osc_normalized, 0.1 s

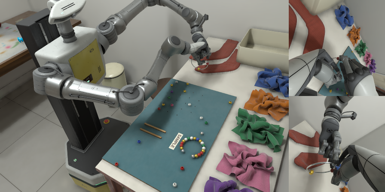R 649 303 122, 50 16 -85, 42 82 40, 6, tips 17 36 122, 18 67 124, 7 49 68, -11 47 60. L 603 308 139, 1 -98 -17, -58 -14 80, 1, tips 17 -39 134, 17 -63 135, 7 -49 68, -11 -47 60. Camera 888 -717 786, -41 64 -65, 89 45 -11

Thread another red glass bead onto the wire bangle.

[0.000, 0.000, 0.000, 0.000, 0.000, 0.000, 0.82, 0.000, 0.000, 0.000, 0.000, 0.000, 0.000, 0.000, 0.002, 0.007, 0.000, 0.001, 0.007, 0.000, 0.000, 0.000, 0.000, 0.000, 0.000, 1.00, 0.000, 0.000, 0.000, 0.000, 0.000, 0.000, 0.000, 0.000, 0.000, 0.000, 0.000, 0.000]
